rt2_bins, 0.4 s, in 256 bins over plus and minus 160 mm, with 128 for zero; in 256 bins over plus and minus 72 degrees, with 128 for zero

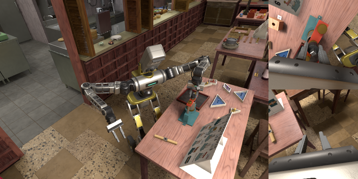R 393 -403 113, 76 13 -64, 17 -99 0, 38. L 378 204 233, 0 0 -100, -76 -65 0, 31. Base. Camera 1043 -550 1009, -74 31 -60, 42 90 -6

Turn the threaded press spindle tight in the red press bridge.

0 128 128 128 128 128 128 167 127 128 127 129 129 43 253 128 128 128
